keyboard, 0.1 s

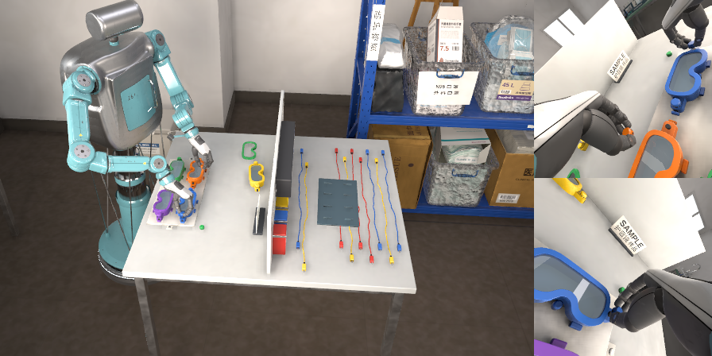R -329 1428 1680, -6 98 -18, 95 0 -31, 12, tips 16 32 125, 21 59 126, 4 59 125. L -274 1390 1944, 0 100 0, -83 0 55, 12, tips 16 -32 124, 21 -59 125, 4 -59 125. Base. Camera 1483, 0 60 80, 100 -1 0

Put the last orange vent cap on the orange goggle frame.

R> a1 f2 j1 x12 L> x12
